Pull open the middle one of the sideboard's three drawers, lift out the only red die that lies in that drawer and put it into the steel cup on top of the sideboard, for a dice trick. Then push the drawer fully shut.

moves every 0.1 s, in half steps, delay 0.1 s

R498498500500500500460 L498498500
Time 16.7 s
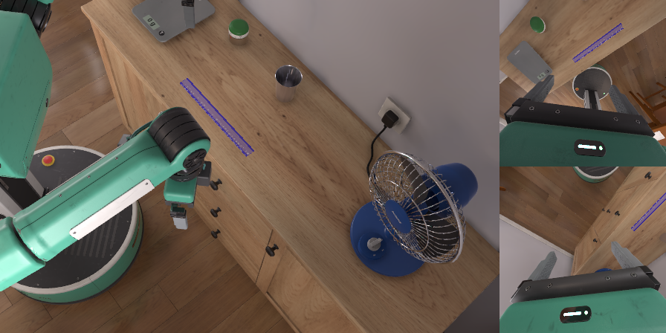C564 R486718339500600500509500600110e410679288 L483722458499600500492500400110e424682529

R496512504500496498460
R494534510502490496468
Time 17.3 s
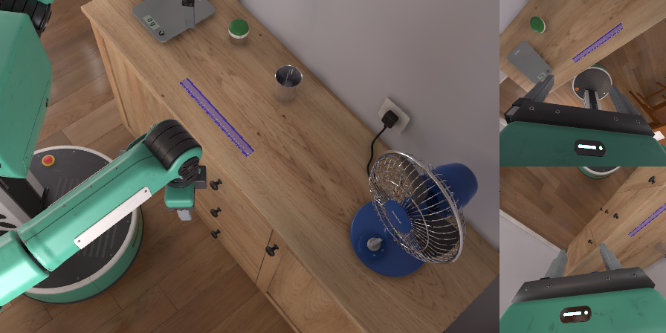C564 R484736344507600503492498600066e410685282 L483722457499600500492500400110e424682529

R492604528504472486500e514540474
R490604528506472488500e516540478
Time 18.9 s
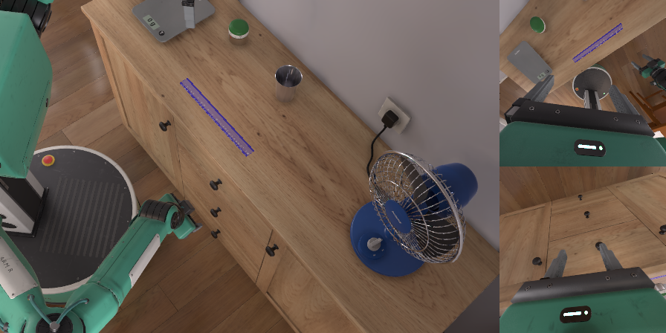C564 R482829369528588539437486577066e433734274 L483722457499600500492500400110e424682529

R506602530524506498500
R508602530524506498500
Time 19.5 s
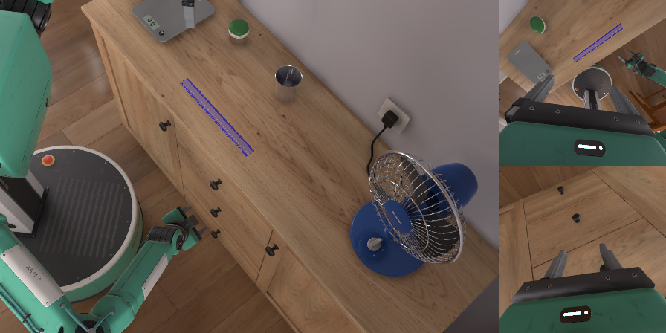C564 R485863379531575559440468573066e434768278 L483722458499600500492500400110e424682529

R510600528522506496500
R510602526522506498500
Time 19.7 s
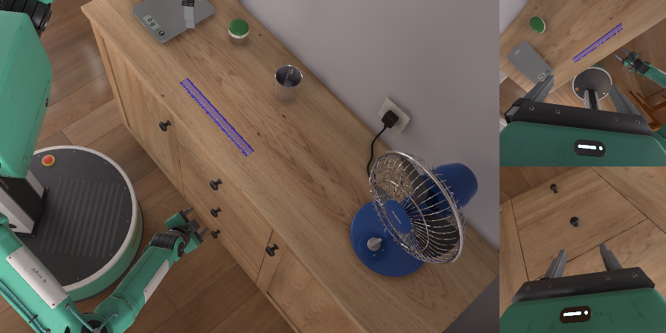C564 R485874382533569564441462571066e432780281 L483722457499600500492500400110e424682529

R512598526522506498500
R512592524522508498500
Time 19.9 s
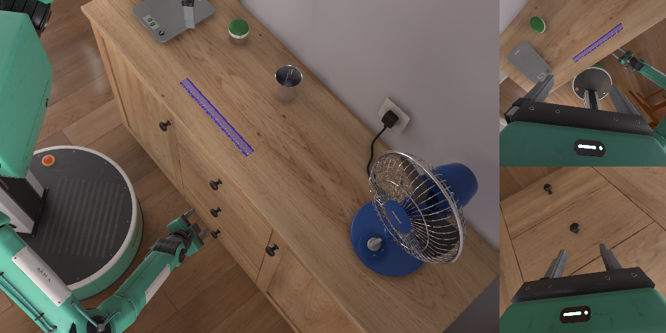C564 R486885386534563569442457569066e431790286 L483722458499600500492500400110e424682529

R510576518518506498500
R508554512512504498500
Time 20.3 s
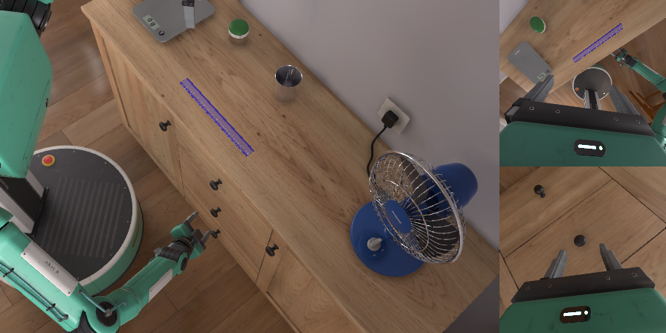C564 R488898389537556574443450566066e430800294 L483722458499600500492500400110e424682529

hold
hold
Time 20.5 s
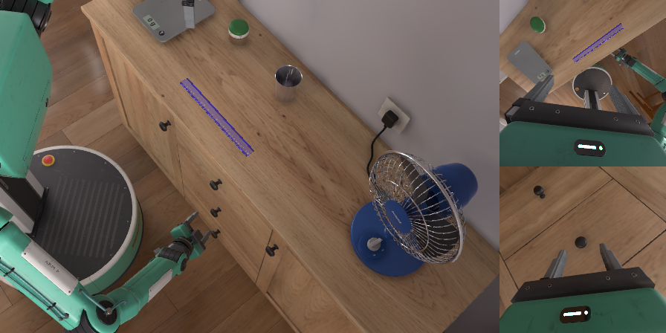C564 R488898389537556574443450566066e431800295 L483722458499600500492500400110e424682529

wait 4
R498496498
hold
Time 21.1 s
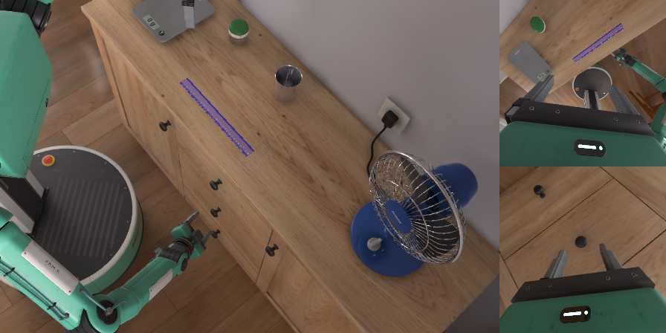C564 R488898389537556574444450566066e431800295 L483722458499600500492500400110e424682529

hold
R500500504
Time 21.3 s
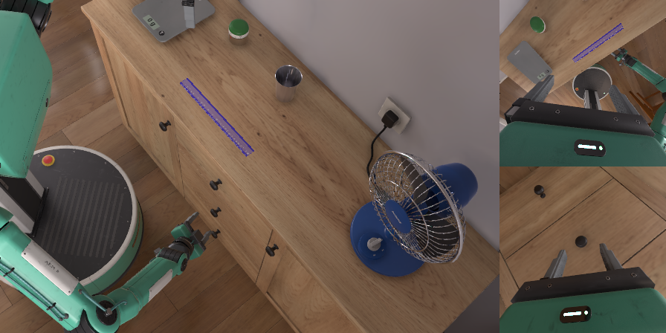C564 R488897388537556574444450566066e431800294 L483722458499600500492500400110e424682529

R508508514
R516516524
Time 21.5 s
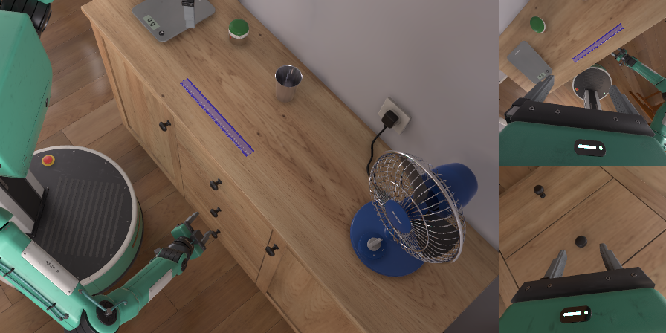C564 R488898389537556574444450566066e431801296 L483722458499600500492500400110e424682529

R524524534
R528528540
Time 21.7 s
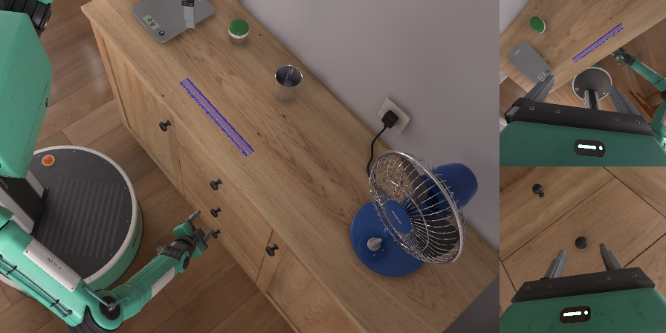C564 R491900392537556574444450566066e434802301 L483722458499600500492500400110e424682529

R528530544
R528528540
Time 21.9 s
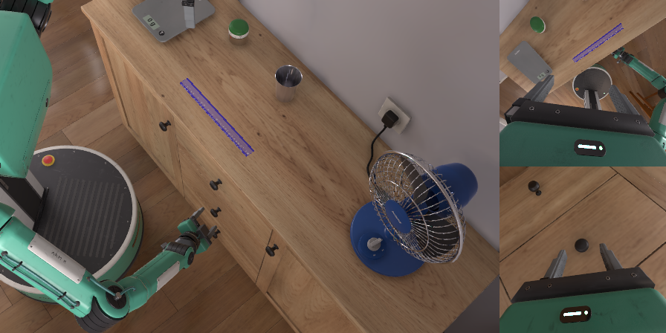C564 R495905398537556574444450566066e436804309 L483722458499600500492500400110e424682529

R522522532
R514514520
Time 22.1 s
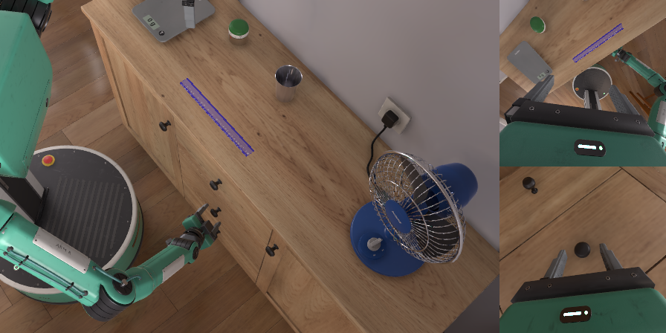C564 R497907401537556574444450566066e438806315 L483722458499600500492500400110e424682529

R506506510
hold
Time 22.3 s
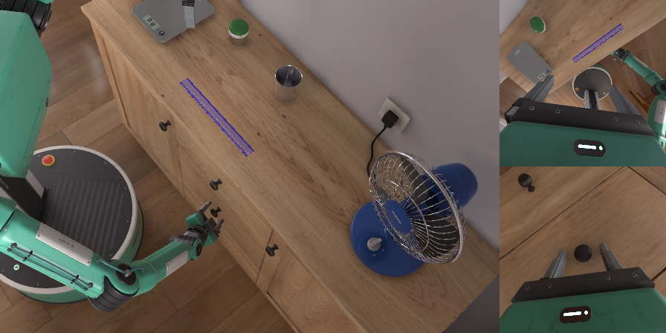C564 R498908403537556574444450566066e439806317 L483722458499600500492500400110e424682529

hold
R500498498500500500460
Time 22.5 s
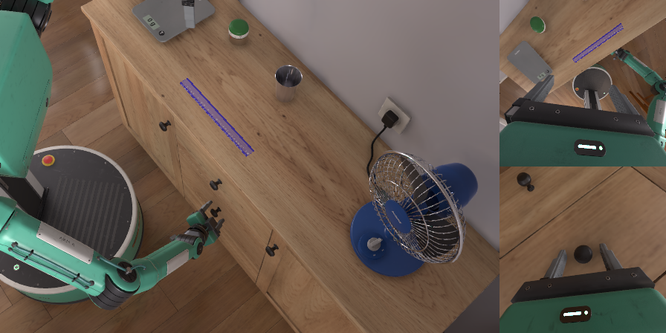C564 R498908403537556574444450566066e438806317 L483722458499600500492500400110e424682529

R500498500500500500460
R498498500500500500460
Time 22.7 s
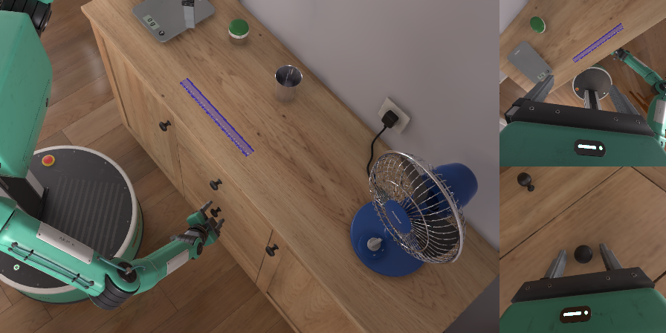C564 R498908403537556574444450566047e439806317 L483722458499600500492500400110e424682529

R498498498500500500463
hold
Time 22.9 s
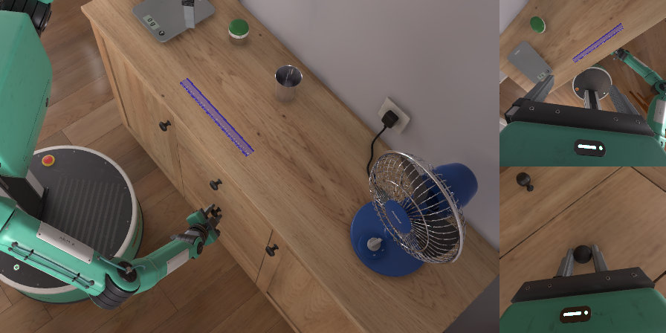C564 R498908403537556574444450566034e439806317 L483722458499600500492500400110e424682529

hold
R492498490
R480498482
R464498466
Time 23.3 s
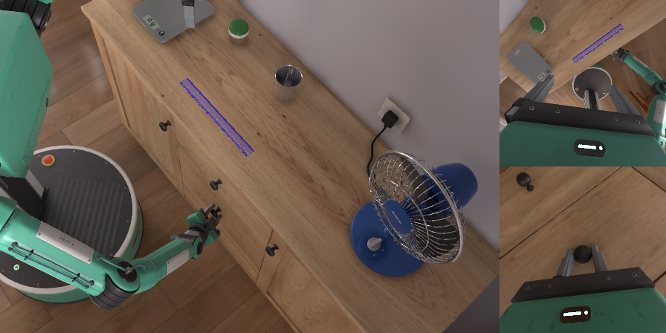C564 R498908403537556574444450566034e438807316 L483722458499600500492500400110e424682529

R446498452
R430498438 L492496496
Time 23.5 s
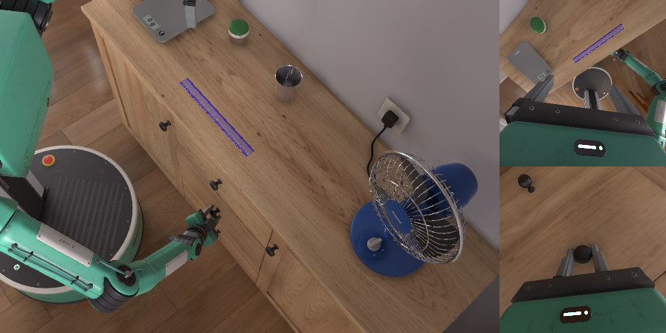C564 R494908400538556574444450566034e435807311 L483722458499600500492500400110e424682529

R422498432
R420498430
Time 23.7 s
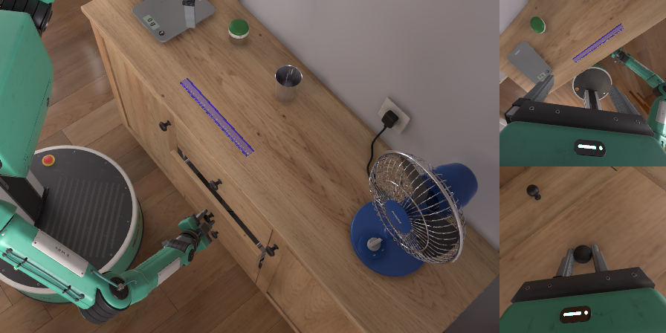C564 R489908395538556574444450566034e429808302 L483722458499600500492500400110e424682529

R422498430
R422498430
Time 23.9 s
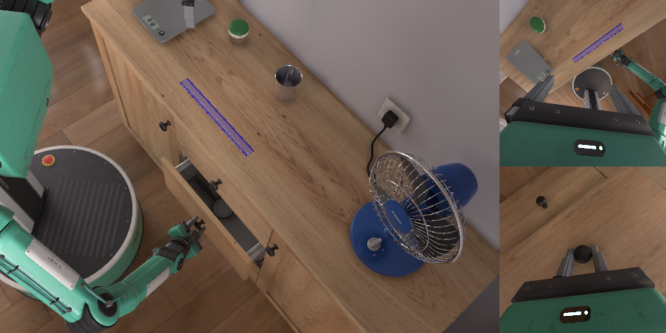C564 R481908389538556574444451566034e423809295 L483722458499600500492500400110e424682529

R420498430
R420498430
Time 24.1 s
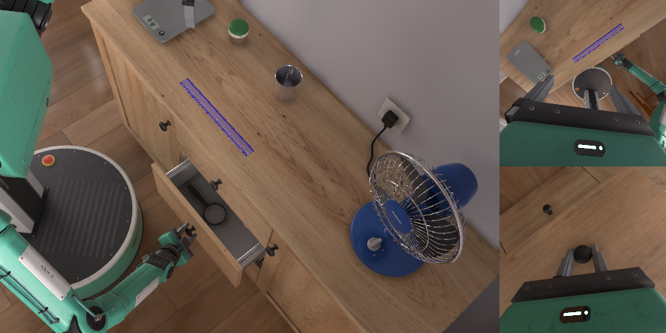C564 R472908381538556574444450566034e417808288 L483722458499600500492500400110e424682529

R420498430
R420498430
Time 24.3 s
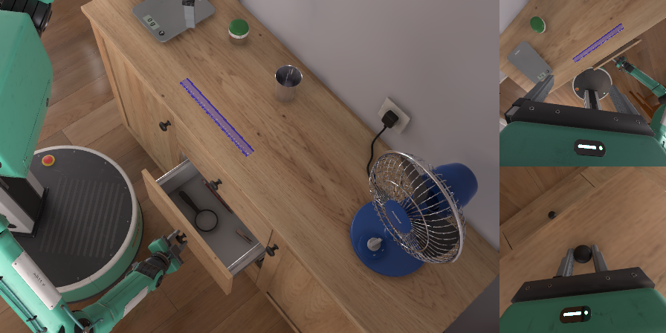C564 R467908376538556574444451566034e411807283 L483722458499600500492500400110e424682529

R420498428 L496498498
R420498428
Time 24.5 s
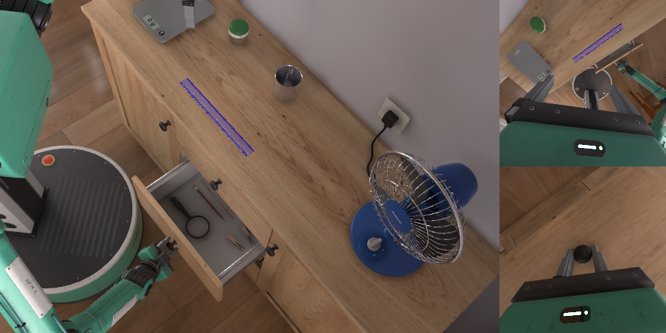C564 R459908370538556574444451566034e406806278 L483722458499600500492500400110e424682529

R424498430
R432498438
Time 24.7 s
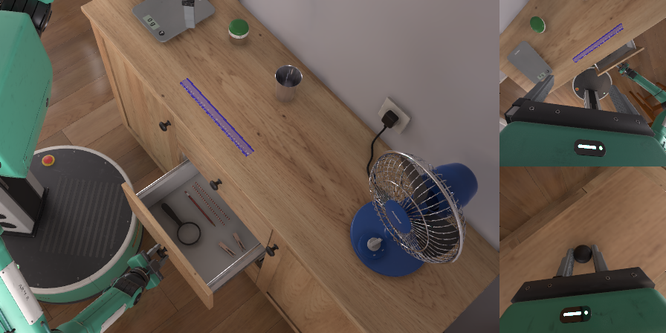C564 R450908362538556574444450566034e400804273 L483722458499600500492500400110e424682529

R440498446
R452498456
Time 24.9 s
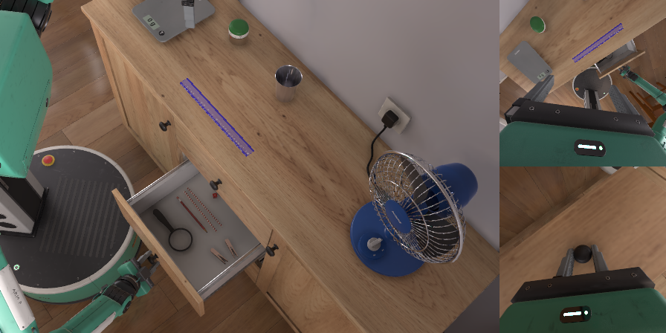C564 R446908359538556574444450566034e397802270 L483722458499600500492500400110e424682529

R464496466
R476496476
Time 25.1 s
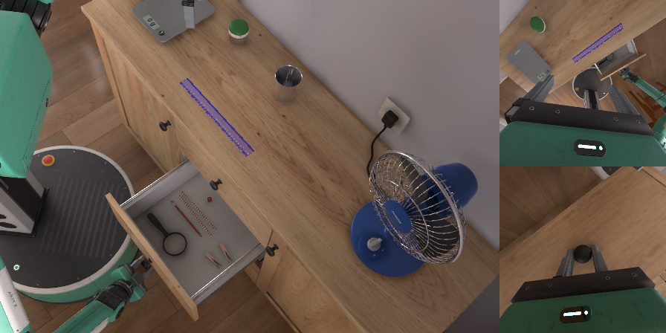C564 R443908356538556574444450566034e395802269 L483722458499600500492500400110e424682529

R486496484500500500500
R488496486
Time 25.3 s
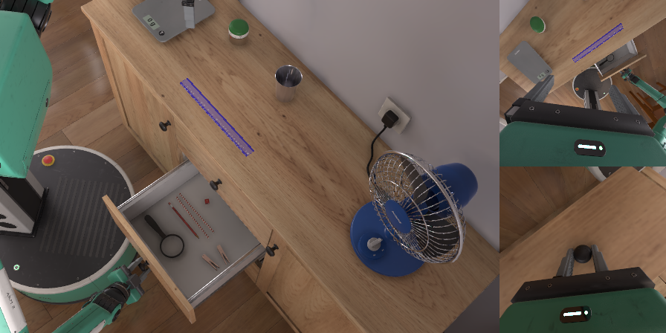C564 R442908355538555574444450566034e395801269 L483722458499600500492500400110e424682529

hold
R498498500500500500500
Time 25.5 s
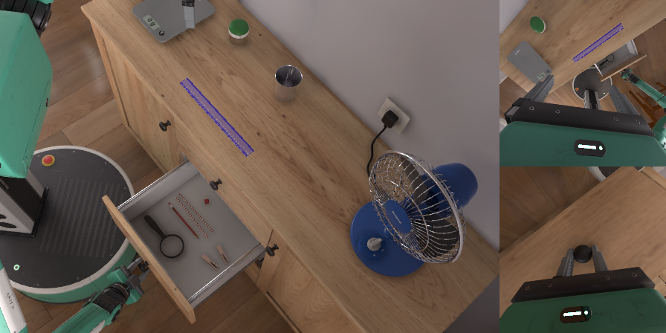C564 R442908355538555574444450566034e395802269 L483722458499600500492500400110e424682529

hold
hold
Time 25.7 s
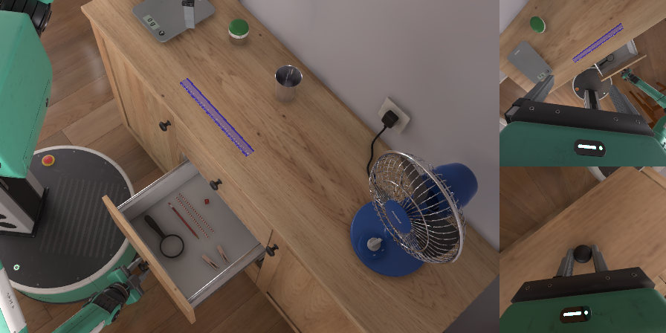C564 R442908355538555574444450566034e395802269 L483722457499600500492500400110e425682529

L500498500
hold
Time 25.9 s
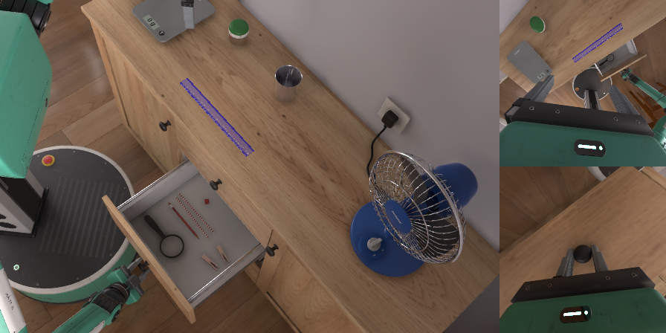C564 R442908355538555574444450566034e395802269 L483722457499600500492500400110e425682528

hold
hold
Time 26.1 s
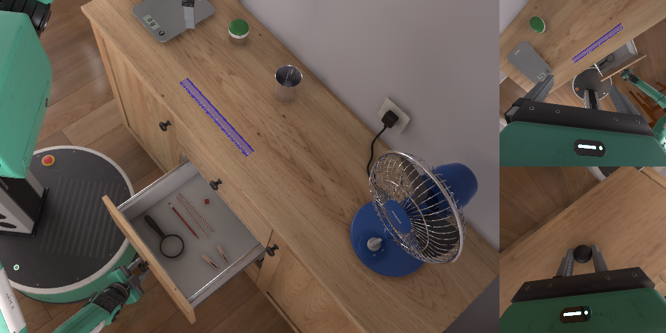C564 R442908355538555574444450566034e395802269 L483722457499600500492500400110e425682528

R500498502
hold
R500498500
L498500502
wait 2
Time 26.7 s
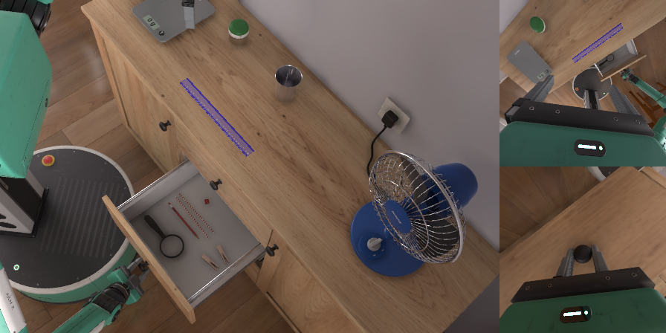C564 R442908355538555574444450566034e395801269 L483722457499600500492500400110e425682529

R500498500500500500522
hold
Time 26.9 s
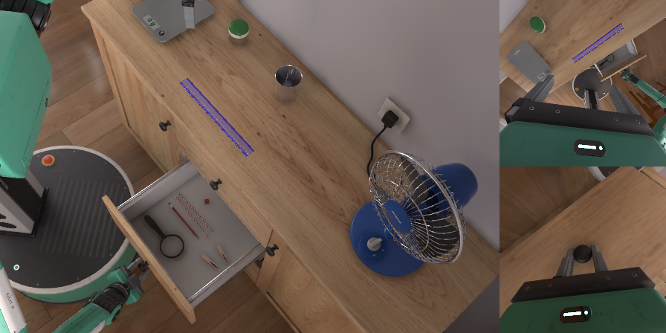C564 R442908355538555574444450566037e395801269 L483722457499600500492500400110e425682529

hold
hold
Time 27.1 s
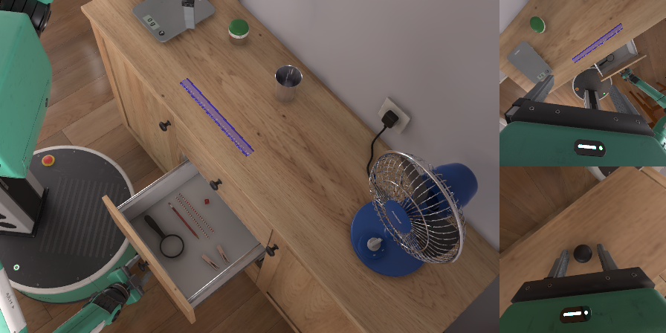C564 R442908355538555574444450566056e395801269 L483722457499600500492500400110e425682529

R496494496
R490478480498498500500
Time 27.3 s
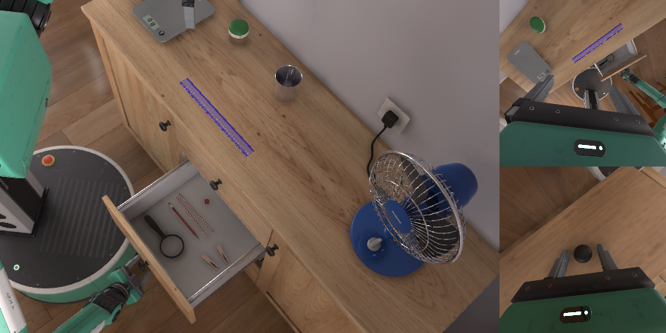C564 R442908355538555574444450566056e395801268 L483722457499600500492500400110e425682529

R484462464496498500500
R488448466488498502500
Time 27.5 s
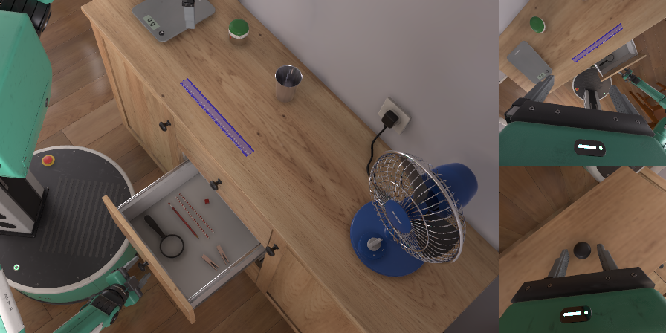C564 R440904351537556574444451566056e393797265 L483722457499600500492500400110e425682529

R492442478480498506500
R498438490472498508500
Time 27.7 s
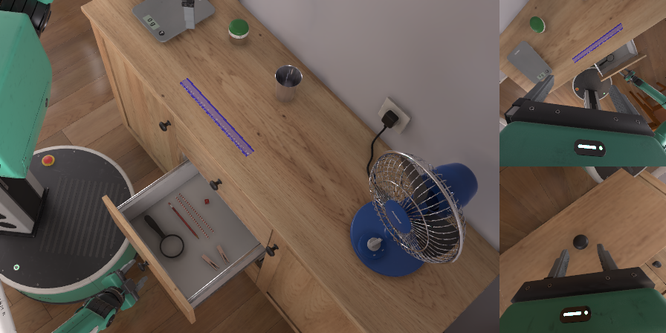C564 R439898348536563570444454569056e391791261 L483722457499600500492500400110e425682529

R498438496466498510500
R498438500464498512500
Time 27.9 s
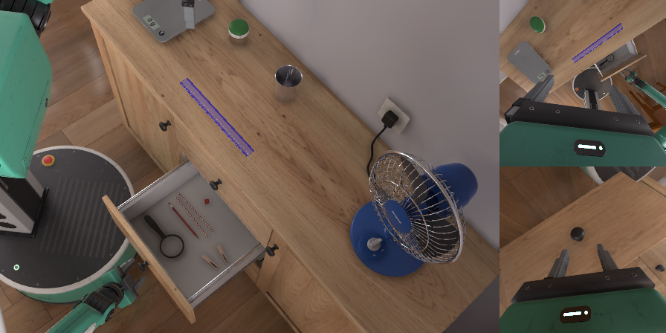C564 R439891348533572561445461574056e387787257 L483722457499600500492500400110e425682529

R498438500464498512500
R502440502464496510500
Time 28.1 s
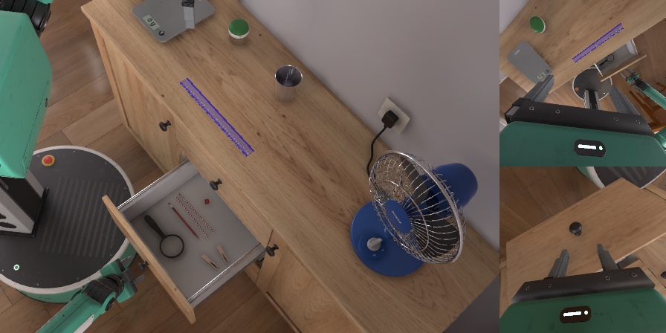C564 R439885348529581551447469579056e385784256 L483722457499600500492500400110e425682529

R504442504464496510500 L498498502
R504446510464498512500
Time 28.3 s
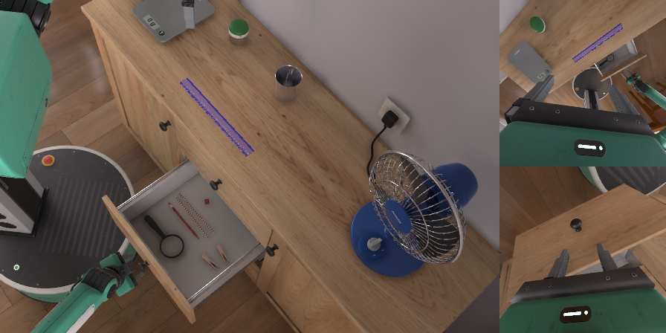C564 R440878348525588540446478581056e387783256 L483722457499600500492500400110e425682529

R506452514464498512500
R510458518464498510500
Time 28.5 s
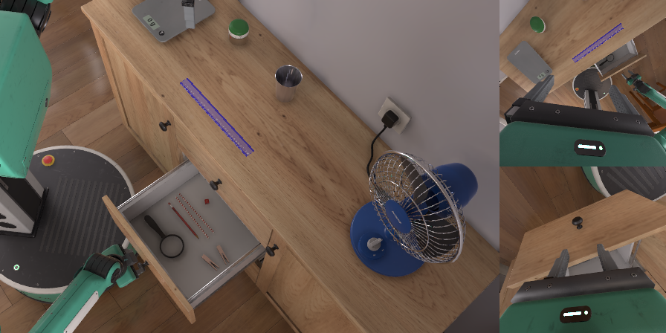C564 R441872350520595525447489584056e392784258 L483722457499600500492500400110e425682529

R518462528468500508480
R532462554488510502500
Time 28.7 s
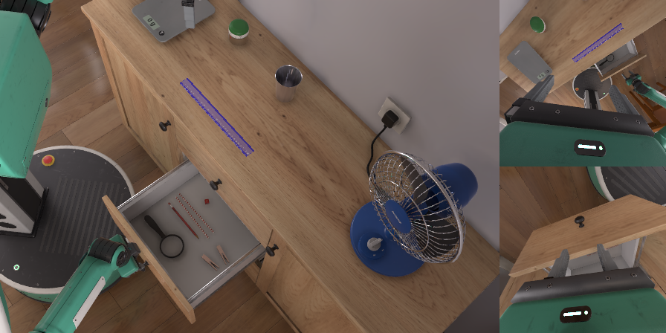C564 R442869352517597517447495585048e399786261 L483722457499600500492500400110e425682529

R544466580506520496500e562532546
R550480594512522492500
